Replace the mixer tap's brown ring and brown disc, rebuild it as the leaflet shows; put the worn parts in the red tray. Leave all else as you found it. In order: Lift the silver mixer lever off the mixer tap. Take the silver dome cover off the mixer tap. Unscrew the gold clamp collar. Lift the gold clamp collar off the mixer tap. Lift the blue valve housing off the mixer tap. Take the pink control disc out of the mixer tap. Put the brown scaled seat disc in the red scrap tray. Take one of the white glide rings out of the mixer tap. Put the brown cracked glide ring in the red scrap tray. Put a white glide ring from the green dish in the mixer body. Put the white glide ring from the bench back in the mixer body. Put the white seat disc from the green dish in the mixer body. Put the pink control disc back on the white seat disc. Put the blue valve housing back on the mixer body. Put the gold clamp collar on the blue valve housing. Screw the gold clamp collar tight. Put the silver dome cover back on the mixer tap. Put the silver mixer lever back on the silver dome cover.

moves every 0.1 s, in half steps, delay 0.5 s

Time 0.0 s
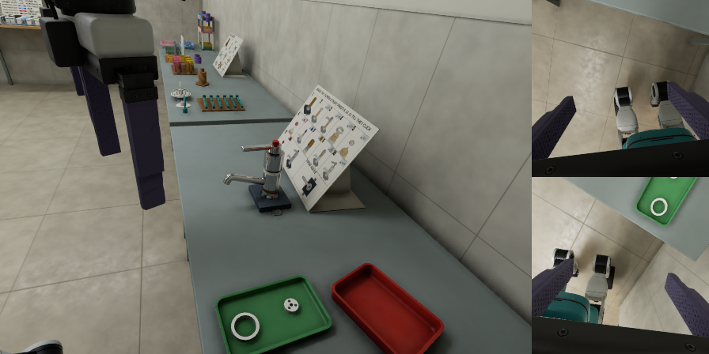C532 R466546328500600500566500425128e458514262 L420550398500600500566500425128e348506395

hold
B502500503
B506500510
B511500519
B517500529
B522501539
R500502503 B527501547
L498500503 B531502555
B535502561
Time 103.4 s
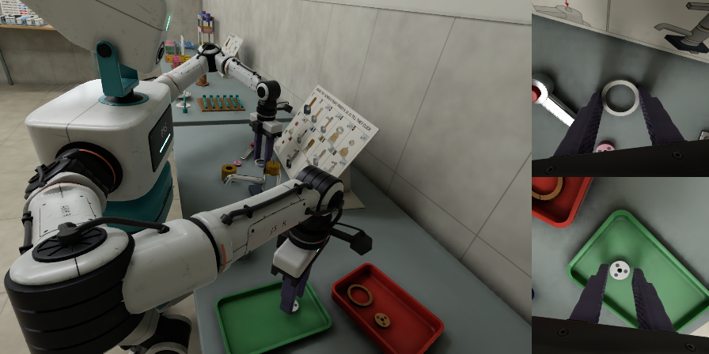C532 R528621341500600500444501417034e471549291 L511627486500600500560500420050e457548536

L511416414500530500500
L511418407500534500500
L513418403499534502500e542450429
L514430396499532502500e542454419
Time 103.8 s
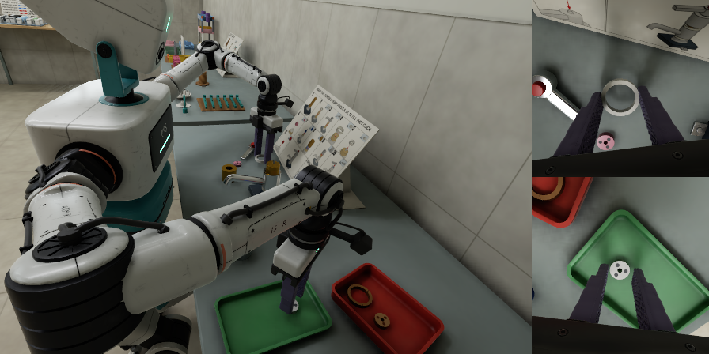C532 R528621341500600500444500417034e471549291 L512620484500600500558500418049e456544534

L514448389500532500500e545466414
L514472392500528500500e543478417
L515490402498522499500e538488424
L510500428498514499500
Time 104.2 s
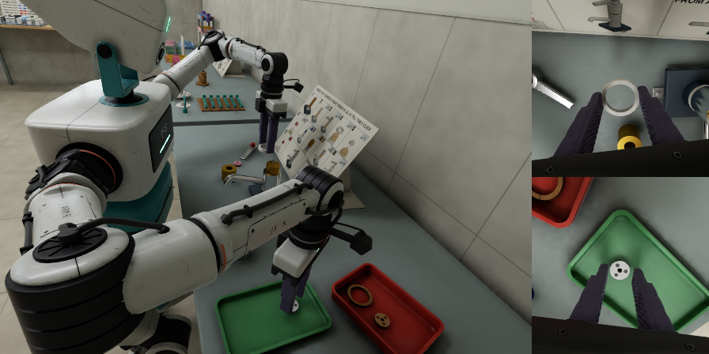C532 R528621341500600500444500417034e471549291 L514601466500600500539500408049e464535523

L506504458
L503502482
L501500496
hold
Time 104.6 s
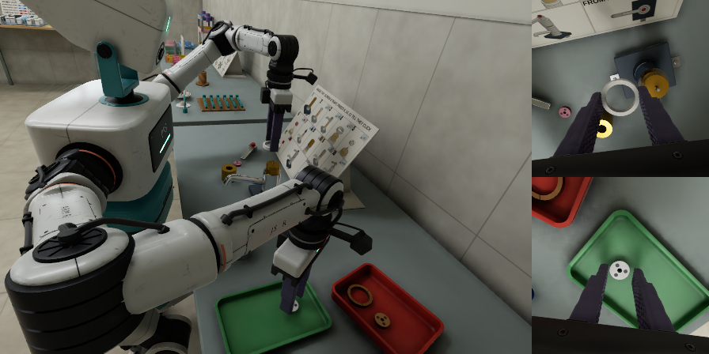C532 R528621340500600500444500417034e471549291 L516589443499600501516501401049e474526504

hold
R500502500 L502512501
R502506501 L502524501
R502510501 L500532500
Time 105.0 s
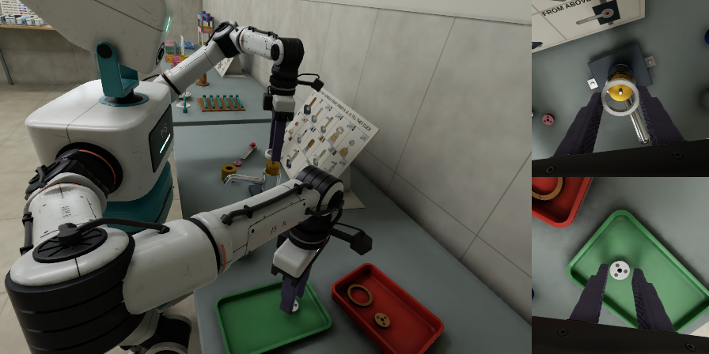C532 R528621341500600500444500417034e471549291 L518589432500600501510501400049e478526495

R500514503 L500534500
R499516502 L500534500498500499500
R500516500 L500532500
R500512500 L500526500e502504501
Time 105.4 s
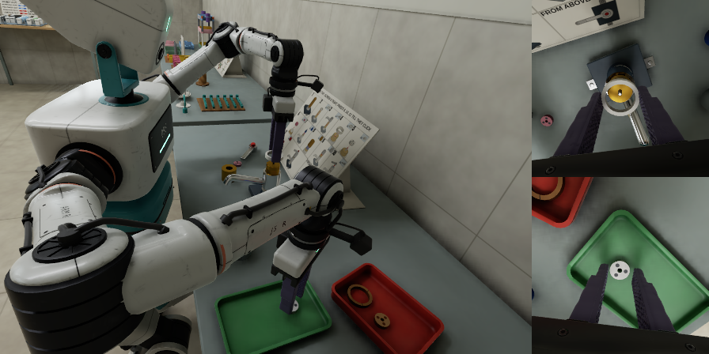C532 R528622341500600500444501417034e471549291 L518591432500600500510500401049e479526496

R500508500 L500520500
L500510500
hold
hold
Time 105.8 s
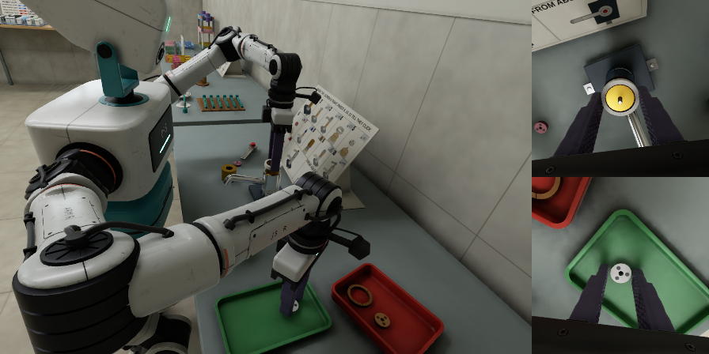C532 R528625341500600500444500417034e472550291 L518598432500600500510500401049e480529497

R500500500500500500466 L500502500500500500512
hold
hold
hold
